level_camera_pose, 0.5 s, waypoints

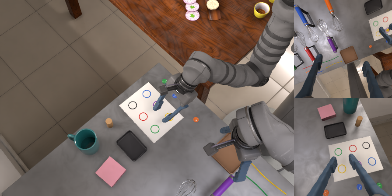R 25 1115 433, -44 86 -25, -59 -7 80, 38. L 214 931 237, 0 100 0, -16 0 99, 124. Camera 1185, -2 92 40, 100 3 0
R506779358456586475441493580038 L554733309500600500484500599124

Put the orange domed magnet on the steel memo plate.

R537785357490599487418499558028
